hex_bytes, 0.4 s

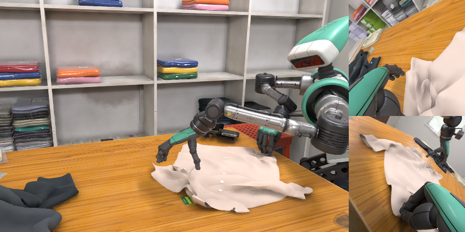R 382 464 1135, -13 98 -12, -71 -17 -68, 0, tips 15 44 124, 21 51 126, 4 44 124, -13 47 122, -28 49 109. L 30 418 920, -2 100 -7, 90 -1 -43, 96, tips 15 8 122, 21 -112 118, 4 -117 117, -12 -117 115, -28 -113 96. Camera 484, 0 27 96, 100 -1 0

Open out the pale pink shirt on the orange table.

801800800800800800FFF80080080080080080080080080080080080080080080081562D6CF8287AB45E00080375B85E7FE8EC87D7FE8E88758018D88448018AF87F
